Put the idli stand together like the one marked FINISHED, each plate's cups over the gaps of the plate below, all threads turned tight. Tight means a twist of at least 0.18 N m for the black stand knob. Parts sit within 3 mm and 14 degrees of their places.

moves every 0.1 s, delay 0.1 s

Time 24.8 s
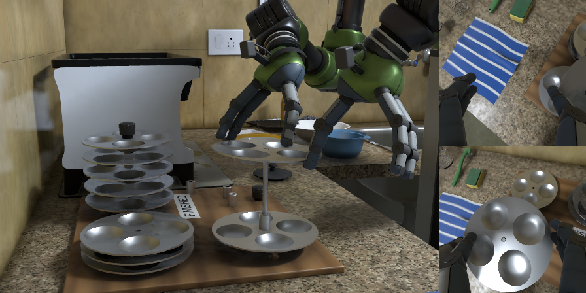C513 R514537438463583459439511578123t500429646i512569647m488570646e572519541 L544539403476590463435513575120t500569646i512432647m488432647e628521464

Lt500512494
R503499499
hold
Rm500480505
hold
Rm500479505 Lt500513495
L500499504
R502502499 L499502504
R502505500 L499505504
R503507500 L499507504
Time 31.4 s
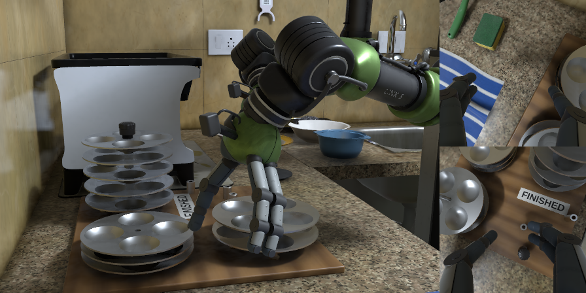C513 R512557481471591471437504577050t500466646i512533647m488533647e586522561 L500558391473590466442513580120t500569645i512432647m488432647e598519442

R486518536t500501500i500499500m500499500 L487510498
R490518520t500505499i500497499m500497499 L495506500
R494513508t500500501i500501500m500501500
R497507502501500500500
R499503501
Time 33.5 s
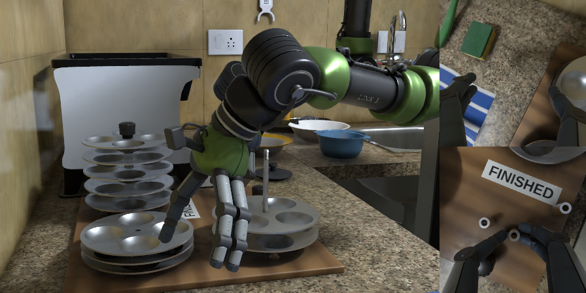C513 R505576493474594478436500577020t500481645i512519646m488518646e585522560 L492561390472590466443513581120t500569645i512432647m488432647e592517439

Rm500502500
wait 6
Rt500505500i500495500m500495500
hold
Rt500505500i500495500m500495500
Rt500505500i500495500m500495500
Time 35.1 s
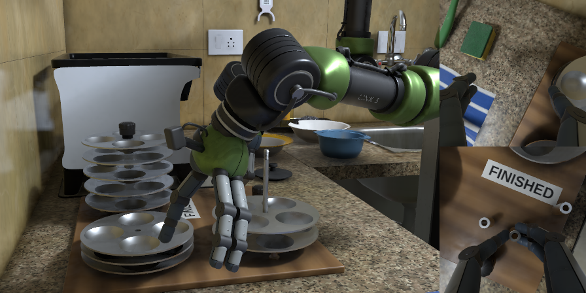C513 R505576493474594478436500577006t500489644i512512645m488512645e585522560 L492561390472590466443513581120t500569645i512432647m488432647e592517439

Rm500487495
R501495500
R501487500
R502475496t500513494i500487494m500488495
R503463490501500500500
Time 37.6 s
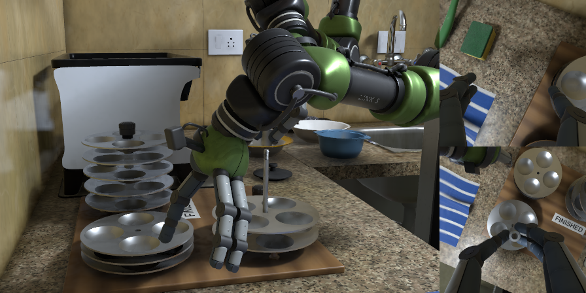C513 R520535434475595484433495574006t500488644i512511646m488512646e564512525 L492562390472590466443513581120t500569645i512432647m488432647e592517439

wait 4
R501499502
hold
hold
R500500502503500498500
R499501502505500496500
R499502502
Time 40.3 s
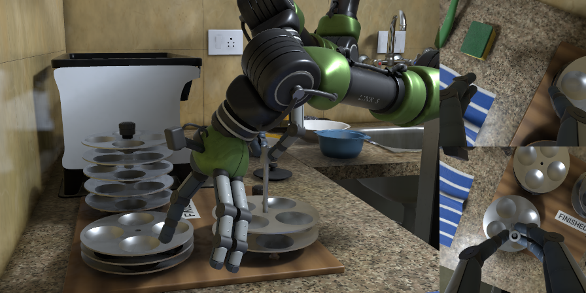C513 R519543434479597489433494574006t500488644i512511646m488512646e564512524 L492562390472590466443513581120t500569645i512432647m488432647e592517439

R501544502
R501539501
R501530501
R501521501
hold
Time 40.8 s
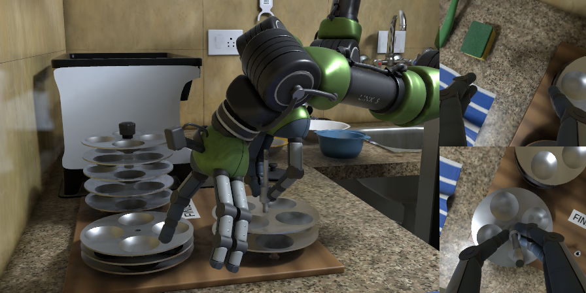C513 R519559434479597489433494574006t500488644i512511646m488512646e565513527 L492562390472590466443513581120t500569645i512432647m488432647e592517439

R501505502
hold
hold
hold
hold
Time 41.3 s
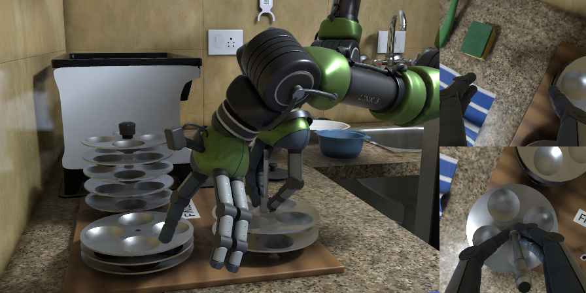C513 R519563434479597489433494574006t500488644i512511646m488512646e565513527 L492562390472590466443513581120t500569645i512432647m488432647e592517439

hold
Rt500504499i500496499m500497499
R501498501t500501500i500499500m500499500
R501497501t500499500i500501500m500502500
R501496501t500497500i500503500m500503500
R500489501t500496500i500504500m500504500
R500480501t500491500i500509500m500509500
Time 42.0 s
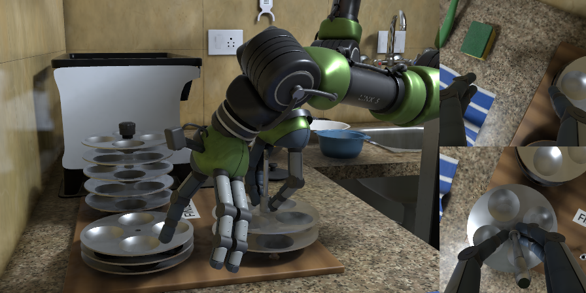C513 R519562434479597489433494574012t500485645i512514646m488514646e565513527 L492562390472590466443513581120t500569645i512432647m488432647e592517439

R500465501t500484500i500517500m500516500
R499453501t500477500i500523500m500523500
R492445501498501501500t500473500i500527500m500527500
R481447501497502502500t500472500i500528500m500529500
R465465500494503503500t500473500i500527500m500527500
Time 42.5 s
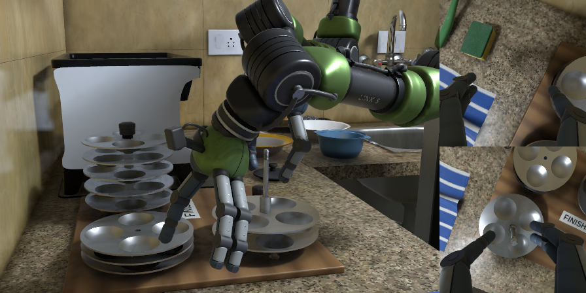C513 R518546434478597487433495574066t500458645i512541647m488541647e564512526 L492562390472590466443513581120t500569645i512432647m488432647e592517439

R451488500491505504500t500479500i500524499m500523500
R441506499489506505500t500485500m500515500
R436516499489506505500m500508500
R435519499488506506500t500496500i500503500
R435520499488506506500m500501500
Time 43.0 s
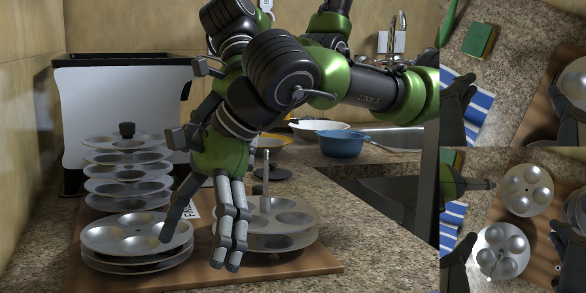C513 R497544433472593478439501579121t500430646i512568646m488569647e557510525 L492562390472590466443513581120t500569645i512432647m488432647e592517439

R436521499488506506500
R436522500488506506500
R440523500489506506500
R447524500490506506500
R463523500493504504500
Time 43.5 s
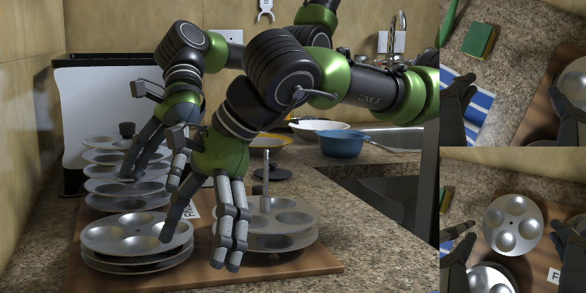C513 R472553432463587466445509583123t500429646i512569646m488569647e547505524 L492562390472590466443513581120t500569645i512432647m488432647e592517439

R478521501
R491515501498501502500
hold
hold
hold
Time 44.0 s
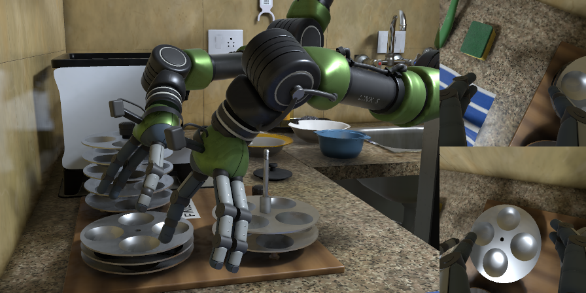C513 R464559431459584463447511584123t500429646i512569646m488569647e542502523 L492562390472590466443513581120t500569645i512432647m488432647e592517439

hold
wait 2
R501504501 L501502501
R501509501 L501506501
R501513501 L502511502
R501515501 L501514502
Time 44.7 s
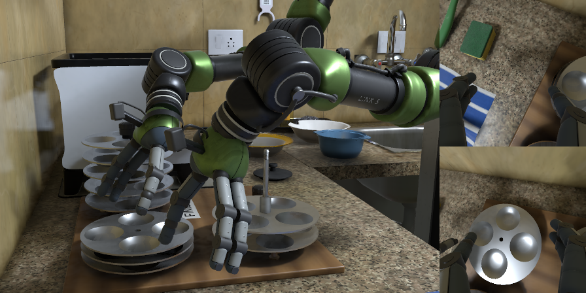C513 R464561431459584463447511584123t500429646i512569646m488569647e542501523 L492562390472590466443513581120t500569645i512432647m488432647e592517439

R501515500 L501515502
R502513499 L500513503
R503509498 L499509505
R504505496 L498506506
R505502496 L497502507
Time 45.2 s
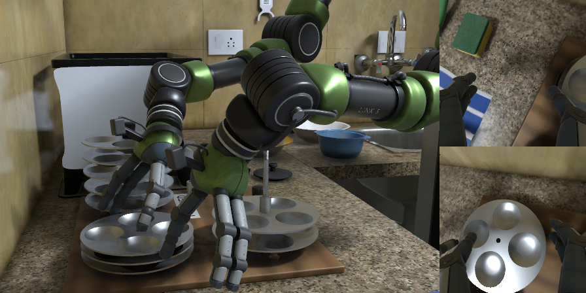C513 R464567431459583463447511584123t500429646i512569647m488569647e541500521 L492568390472590466443513581120t500569645i512432647m488432647e592517440

R505500496 L497501507
R504500497 L498500506
R503499497 L498499505
hold
R502496499m500497501 L500497503
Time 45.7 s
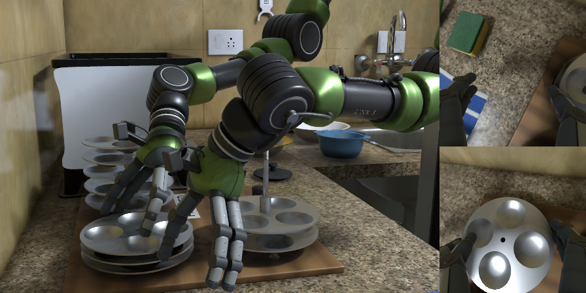C513 R465568429459583463447511584124t500429646i512569647m488572646e541499520 L491569392472590466443513581118t500568646i512432647m488432647e592517440

R502488501m500495501 L500489502
R503477501m500493502 L501478502t500504499
R507463502m500493502 L506462503
R515451504m500492502 L514450505t500505499
R527444506m500492503 L527443507500499501500
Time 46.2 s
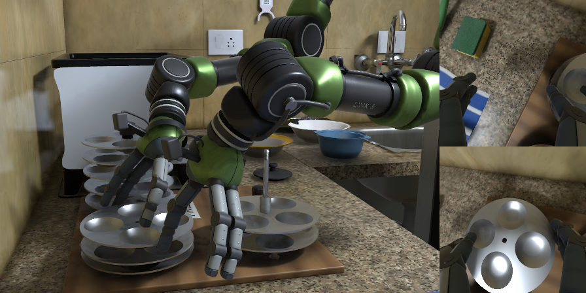C513 R466562429459583463447511584125t500429646i512569647m488573645e543501521 L491564392472590466443513581117t500566646i512432647m488432647e592517440

R539441508m500491503 L538441509t500506498
R547441509499499500500m500490503 L546441511
R552443510m500489503 L551443512500499500500t500507498
R558453512 L558453513t500507497
R564465513500499499500m500488504 L564465514t500508497
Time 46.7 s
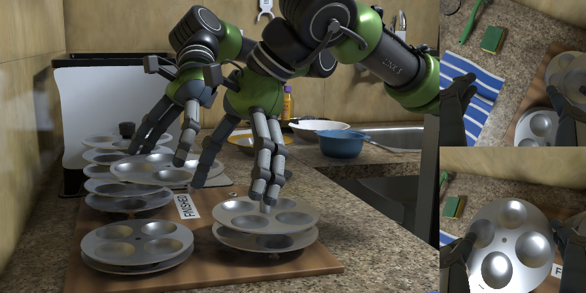C513 R479540431459583462446511583125t500429646i512569647m488573645e553509527 L505542395472590466443513581117t500566647i512432647m488432647e600520444

R570479514 L570479516500499500500t500508497
R573489514500499499500m500487504 L573489516500498500500t500509497
R568498513 L568497516
R558503511m500487503 L558502514
R540510507m500486504 L539509511t500509497
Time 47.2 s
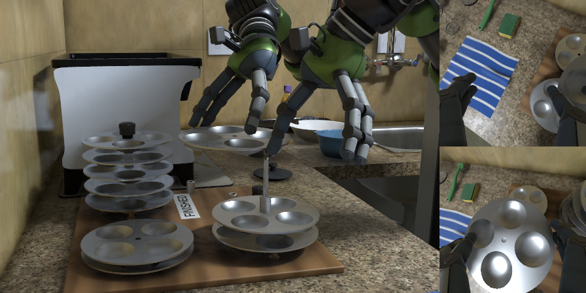C513 R505532436460583462445511583124t500429646i512569647m488572646e567517536 L532533400472589465441513580119t500568646i512432647m488432647e616522454

R523514504500499500500 L522514507
R511513502m500486504 L509512504
Rm500485504 L503507503t500509496
hold
Rm500484504 L501501503
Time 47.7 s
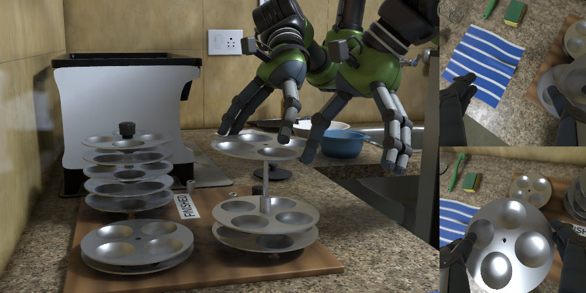C513 R514536438460583462445511583124t500429646i512569647m488572646e573519541 L541537402473589465441513580119t500568646i512432647m488432647e624522461

hold
R503499500499500499500 Lt500510497
Rm500483504
hold
Lt500510496
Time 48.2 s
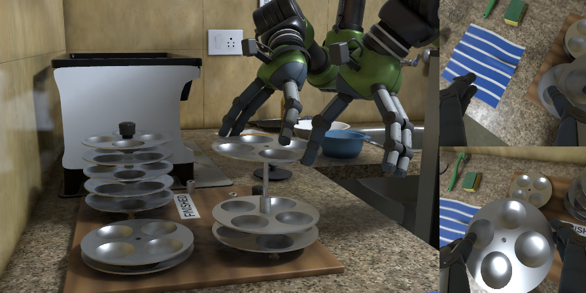C513 R515537438460583462445511582124t500429646i512569647m488571646e573519541 L542538402473589465441513580119t500569646i512432647m488432647e625522461

Rm500482504
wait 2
R503500499m500482504 L500499503
R503501499 L501500503t500511495
R503502499 L501501503
R503502500m500481504 L500502503
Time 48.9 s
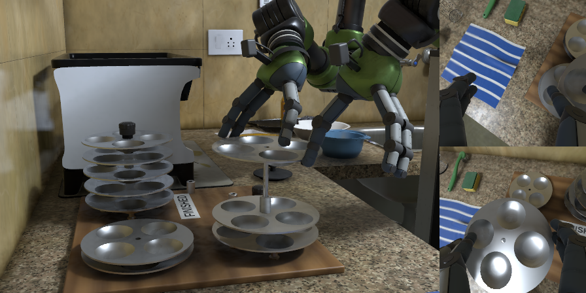C513 R515537438460583462445511582124t500429646i512569647m488571646e573519541 L542538402473589465441513580119t500568646i512432647m488432647e625522461

hold
Lt500512496
R503500499
hold
Rm500481504 Lt500512495
hold
Lt500513495
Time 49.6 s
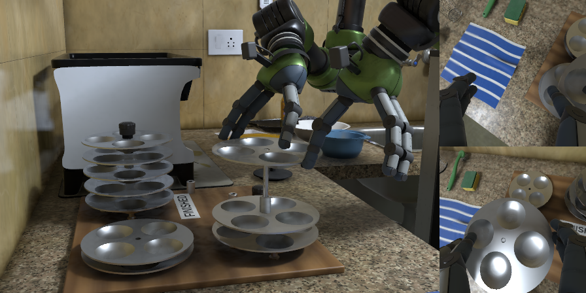C513 R515538438460584462445511582124t500429646i512569647m488570646e574519542 L542539402473590465441514579120t500569646i512432647m488432647e625522462

Rm500480504
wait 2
R503502499 L499502503t500513495
R503505500 L499506503
R503508500m500479504 L499508503
R503507500 L499507503
R503506499 L500506504
R502505499 L500505504
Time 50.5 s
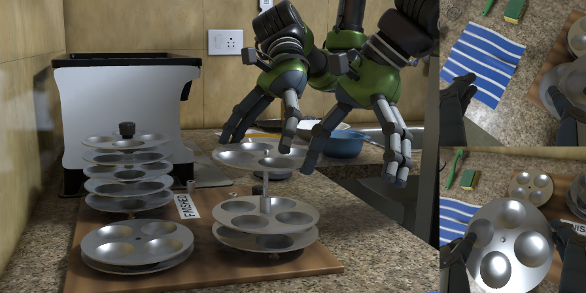C513 R515540438460584462445511582123t500429646i512569647m488570646e574519542 L542541402473589465441514579120t500569646i512432647m488432647e626522462

hold
hold
hold
Rm500479505
R503499499
hold
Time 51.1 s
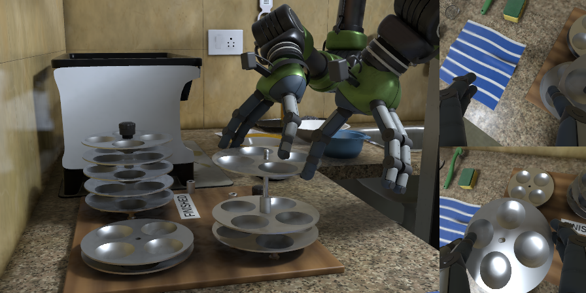C513 R515542438460584462444511582123t500429646i512569647m488570646e574519543 L542543402473590465441514579120t500569646i512432647m488432647e626521463

hold
R503508499m500478504 L500508503
R503518499 L500518503t500513494
R503530499 L500529503
R503536499 L499536503
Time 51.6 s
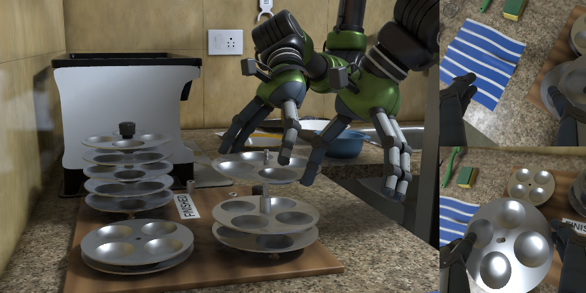C513 R515545438460584462445511582123t500429646i512569647m488570647e574520543 L542546402473590465441514580120t500569646i512432647m488432647e627521463

R503533499 L499533503
R503526499 L500526504
R502515501 L500515503
R500507503 L501507502
R499502505 L502502500
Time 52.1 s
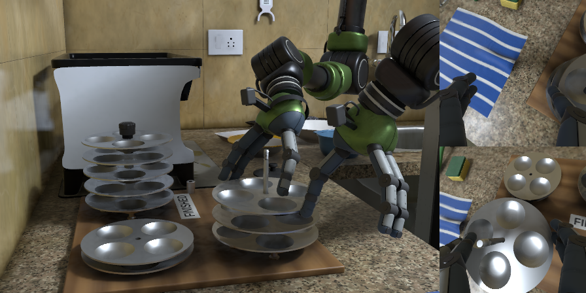C513 R515556438460584462444511582123t500429646i512569647m488569647e576520545 L542557402473590465441514579120t500569645i512432647m488432647e629521466

R497500506 L503500498t500513495
R497498508m500482504 L504498496
R496497508m500485503 L504497495
Rm500489502 Lt500507498
R499498504m500493501 Lt500504499
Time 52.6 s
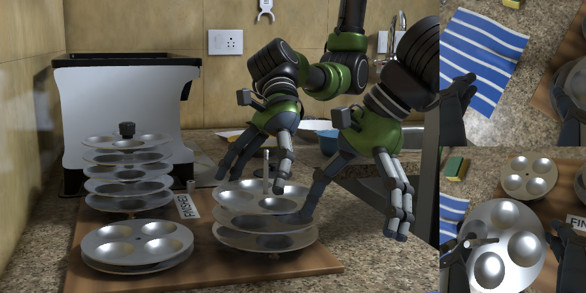C513 R513556441460583462444512582117t500429646i512569647m488558650e576520546 L543557400473590465441513580126t500577642i512432647m488432647e629521466

Rm500498501 L502498500t500501500
Rm500501500 Lt500498501
Rm500504500 Lt500496501
Rm500509498 Lt500493502
Rm500511497 Lt500493502
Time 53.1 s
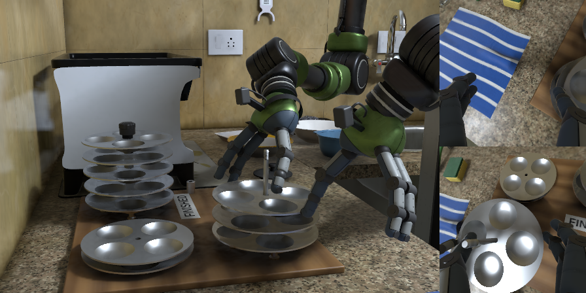C513 R513556441461583461445512582118t500429646i512569647m488559650e576520547 L543557400472590465441513580126t500576643i512432647m488432647e629521466

Rm500509497 Lt500495502
Rm500506498 Lt500497501
hold
hold
R504492503t500508500i500491500m500492500 L501491498
R509483505t500512500i500488500m500489500 L498483496
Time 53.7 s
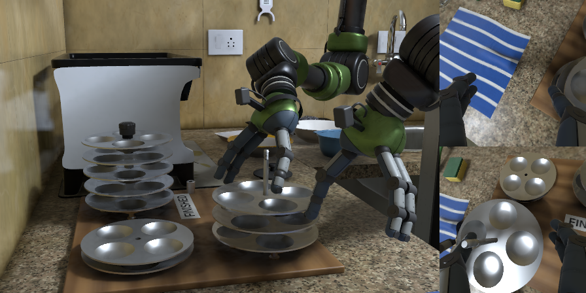C513 R513556441461583462445512582123t500429646i512569647m488569647e576520547 L544557400472590465441513580120t500569645i512432647m488432647e629521466

R519474511t500511500i500488500m500489500 L483482492500501500500
R527471519501499500500t500511500i500489500m500490500 L465487489500502500500
R521481534504497499500t500511500i500488500m500489500 L448496488500503500500
R508496548507494497500t500511500i500488500m500489500 L438504488500504500500
R494510557509492496500t500511500i500488500m500489500 L433509488500504500500
